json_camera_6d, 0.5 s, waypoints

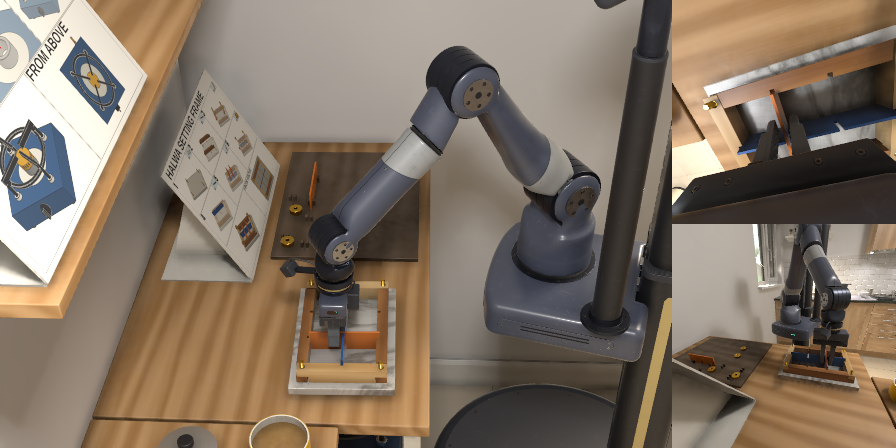R -3 203 1762, 1 80 61, 5 -61 79, 18. Base. Camera 2138, -4 -79 -61
{"arm": {"position": [-0.003, 0.203, 1.762], "rotation": [-0.999, -0.023, 0.041, 0.046, -0.605, 0.795], "gripper": 0.018}, "base": [0.000, 0.000, 0.000]}

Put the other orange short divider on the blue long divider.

{"arm": {"position": [-0.004, 0.183, 1.749], "rotation": [-0.999, -0.025, 0.039, 0.046, -0.605, 0.795], "gripper": 0.020}, "base": [0.000, 0.000, 0.000]}
